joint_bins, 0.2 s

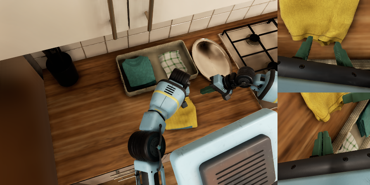R joints 140 48 -109 96 -59 51 68, 586 -163 991, 23 58 -79, 41 68 61, 0. L joints 146 -3 -125 58 -46 77 33, 594 -9 980, -1 -3 -100, 25 97 -3, 52. Torso joints 368. Base. Camera 251 277 1944, 40 -13 -91, -29 -96 1

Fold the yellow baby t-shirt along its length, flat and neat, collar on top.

127 126 129 126 126 131 116 12 127 125 127 126 127 131 129 120 128 128 128 128
